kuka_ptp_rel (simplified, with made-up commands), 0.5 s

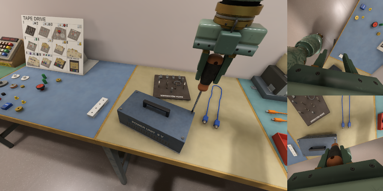R joints 140 38 -101 104 -99 116 47, 469 -164 1073, 0 1 -100, -36 -93 -1, 32. L joints 148 64 -101 101 -128 152 -113, 439 361 1123, -1 -1 -100, 100 0 -1, 50. Torso joints 214. Base. Head 0 43. Camera 205 0 1252, 73 0 -68, 0 -100 0

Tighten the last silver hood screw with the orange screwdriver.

R: PTP_REL {A1 -2.58, A2 0.48, A3 3.31, A4 0.19, A5 -3.08, A6 3.03, A7 57.05}
R: GRIP(0.0)
L: PTP_REL {A1 -0.07, A2 0.01, A3 0.04, A4 0.05, A5 0.01, A6 -0.04, A7 0.07}
